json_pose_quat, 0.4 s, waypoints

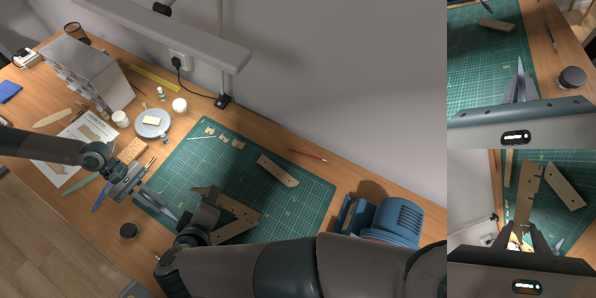R 459 136 171, 55 40 -73, -76 -13 -64, 47. L 333 277 23, 12 -67 -73, -98 -18 0, 17. Base. Camera 385 -7 763, 31 34 -89, 71 -70 -2
{"right": {"position": [0.459, 0.136, 0.171], "rotation": [0.350, -0.743, 0.560, -0.108], "gripper": 0.047}, "left": {"position": [0.333, 0.277, 0.023], "rotation": [0.235, 0.715, -0.596, 0.280], "gripper": 0.017}, "base": [0.000, 0.000, 0.000]}

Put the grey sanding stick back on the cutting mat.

{"right": {"rotation": [0.348, -0.742, 0.563, -0.111], "gripper": 0.037}, "left": {"position": [0.333, 0.276, 0.022], "rotation": [0.237, 0.716, -0.594, 0.279], "gripper": 0.044}}
